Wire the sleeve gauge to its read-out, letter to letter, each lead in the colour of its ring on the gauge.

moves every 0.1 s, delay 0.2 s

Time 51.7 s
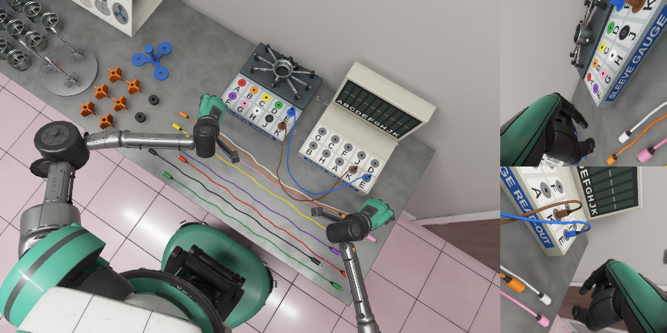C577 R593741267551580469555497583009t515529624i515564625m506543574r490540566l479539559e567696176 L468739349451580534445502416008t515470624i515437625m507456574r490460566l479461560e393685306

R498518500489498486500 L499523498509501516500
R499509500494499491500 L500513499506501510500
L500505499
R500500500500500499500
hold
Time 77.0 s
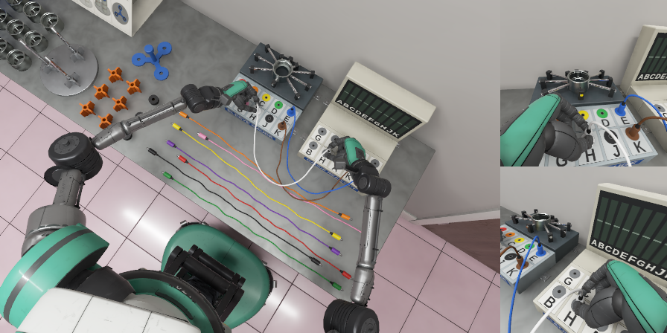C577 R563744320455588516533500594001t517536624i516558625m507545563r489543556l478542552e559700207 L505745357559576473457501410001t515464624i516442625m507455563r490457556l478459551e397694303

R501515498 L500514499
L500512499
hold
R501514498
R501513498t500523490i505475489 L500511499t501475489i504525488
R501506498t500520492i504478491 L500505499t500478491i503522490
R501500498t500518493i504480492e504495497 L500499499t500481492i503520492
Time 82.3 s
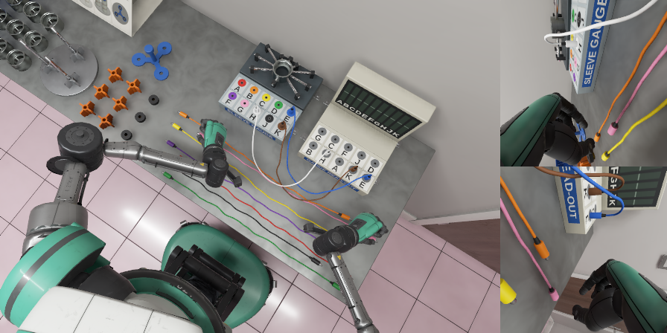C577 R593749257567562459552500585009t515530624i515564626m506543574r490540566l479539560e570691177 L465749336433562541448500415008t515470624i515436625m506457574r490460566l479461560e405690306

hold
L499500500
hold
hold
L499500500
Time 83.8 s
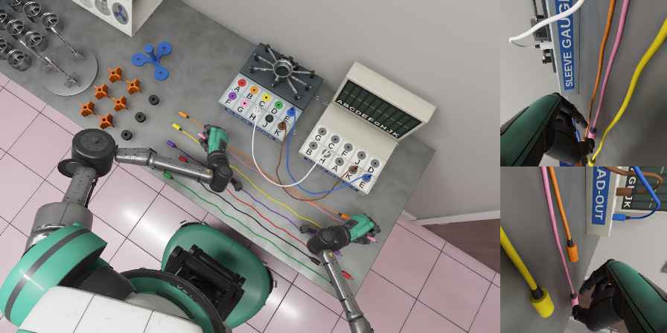C577 R593759257568562460551500586009t515530624i515564626m506543574r490540566l479539560e568694178 L464760336433561542446499416008t515470624i515436625m506457574r490460566l479461560e407694305

L500502500
R500501500
Lt501501500
Rt500502500i500496499 Lt500499500i500502500
Rt500504500i501493500 Lt501496500i501504500
Li501505500
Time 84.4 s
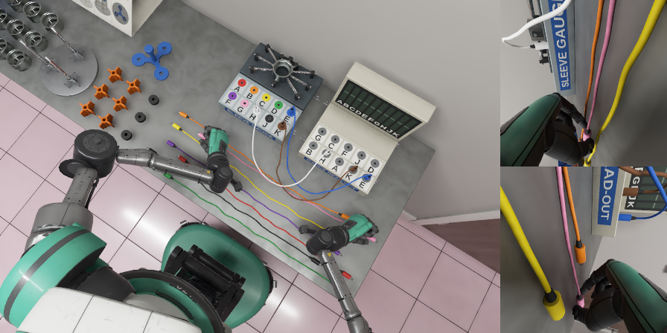C577 R593761257568562460551499586009t515530624i515564626m506543574r490540566l479539560e568695179 L464762337433561543446500416008t514469624i515436625m506457574r490460566l479461560e407694304

Rt500504500i501495500 Li501505500
Rt501500500 Lt501496501i501506500
Rt500504499i501493498m500500499 Lt500497500i501507499
Rt501509497i502489496m500500497r500500497l500500498 Lt500496500i501508499
Rt501512496i502487495l501500497 Lt501497499i501506498
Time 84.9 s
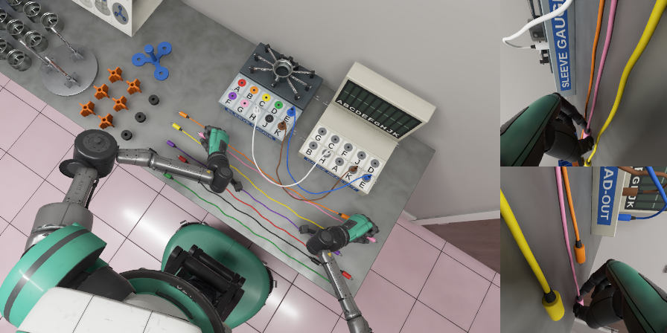C577 R593761257568562460551499586003t515533625i516559626m506543574r490540566l479539560e568695179 L465762337433561543446500416003t515466624i515438626m506457574r490460566l479461560e408694304

Rt501510497i502489496m500500497 Lt501492498i502510497m500500498r500500498l500500498
Rt501511497i502489496m500500497r500500497l501501497 Lt501488496i502514495m500500497r500500497l501500497
Rt500507498i501492498m500500497
Rt500508497i501491497m500500497r500500497l500500498 Lt502488496i503515495m500500497r500500497l501499497
Rt501510497i502490497m500500497r500501497l500500498 Lm500500497r500500497
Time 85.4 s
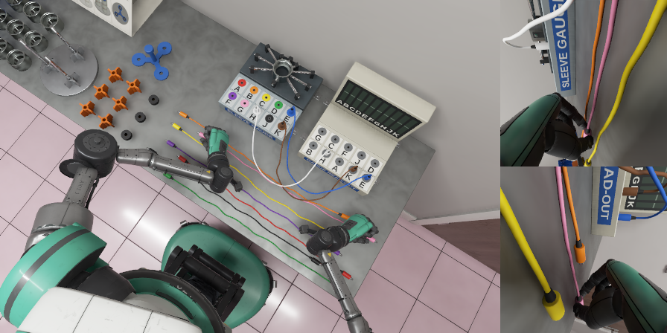C577 R593761257568562460551499586002t515534624i516557625m506544570r490540563l479539556e568695179 L465762337433561543446500416001t515464625i515440626m506457572r490460564l479461558e408694304

Rt501509498i501491497m500500497l500500498 Lm500500497l500500498
Rt501505499i501495498m500500497r500501498l500501498 Lt501489496i502515495m500500497r500500497l500500498
R499498500t501507498i501493497m500501498r500501498 L499500499
R496487497502500503500t501505499i501495499r500501499l500501499 L498491497498500498500m500500497r500499497l500499498
R492473491505501506500m500500501r500501500l500501500 L496479493496500494500
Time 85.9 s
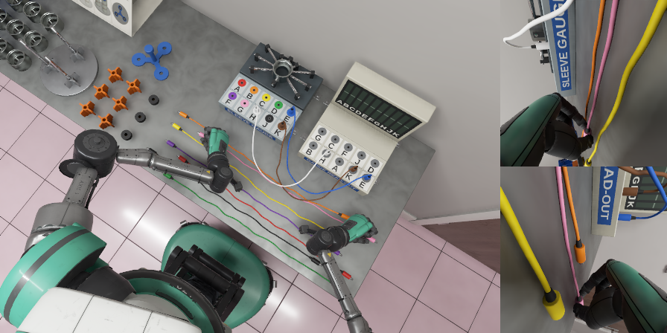C577 R593761257568562460551499586003t515533624i516558626m506544565r490541558l478540553e568695179 L464762337433561543446500416001t515464624i515440626m506456568r491460560l479460554e407694304

R483467479507502509500i501495499r500500501l500500501 L491471485494499490500t501491498i502510497m500500497r499499498l500499498
R473469467508502512500i501494498 L486470475493499487500t501494498i501507498m500499498r499499499l500499499
R467472461509502514500t501507498i501493497 L482474468492499485500t501492498i501508498m500499499r499499500
R468471463510502514500t501508497i501492497m500500499r500501499l501500499 L481478465492499485500t501490497i501509497e462486496
R477464478510502514500t501509497i501491497m500501498l501501499 L482477467491498486500t501489497i502510497r500499500
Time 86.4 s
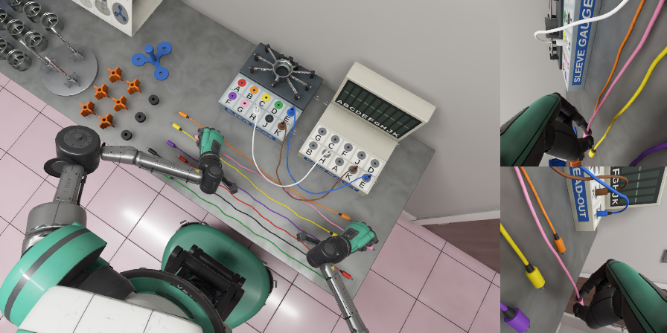C577 R586750249560573465552498585003t515533624i516558626m507544566r490542558l478541553e570687167 L462752331441572537447501415001t515465625i516441626m506456564r490459557l479459552e397690305

R486457497509502514500t501510497i501490497r500501498l500501498 L485472472491498486500t501488496i502512496m500500499r500499499
R493459521509502514500t501511497i502489497m500501498 L492465486491498485500t501487496i502513496
R494467539509502514500i502489496 L500462500491499485500r500499499l500500499
R494475551510501515500t500508498i501493498e507510529 L510465515491499486500
R495481554510501514500t500505499i500496499m500499501l501500501e507512533 L518470524492499486500t501491498i501510497
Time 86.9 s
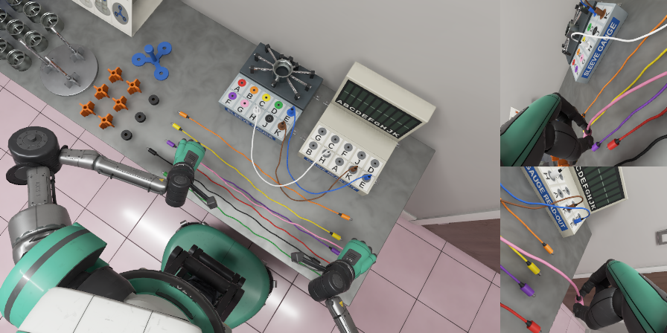C577 R575731245537591480555496583003t515533624i516557626m507545564r490543557l478542551e571673156 L455737315465591523449502414001t515465624i516441626m506455563r490458557l478459552e375679301

R495484554510502514500i500496498m500499502r500500501 L522475531492499485500t501494499i501507498m500500501r500500501l500500501
R494487553510502514500t501507498i501493498 L523480532492499485500t501493498m500500502r500501502l501500502
R494489554510502514500t501508498i501492497 L524483533492499485500t501491497i501508497
R494492554511501513500t501509497i501491497m500500499r499500499 L525487533492499484500t501490497i501509497
R494494555511501513500t502510497i502490497l500500499 L525490535492499484500t502489497i502511497m500500499r500500499l500500499e507498504
